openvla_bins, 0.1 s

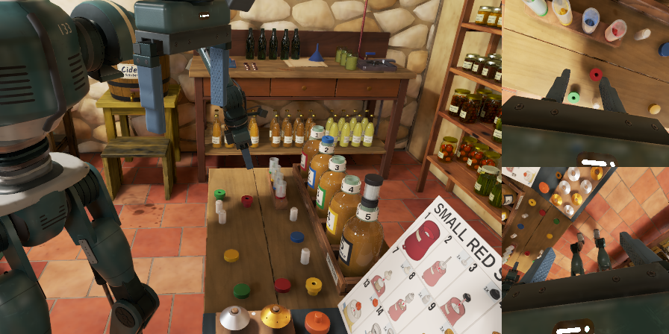R -74 -72 464, -3 89 45, -51 38 -77, 110. L -10 -19 1177, 23 84 49, 17 46 -87, 50. Base. Camera 655, 3 -89 -45

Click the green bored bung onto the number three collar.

128 128 128 128 128 128 255 114 138 132 128 128 128 116 128 128 128
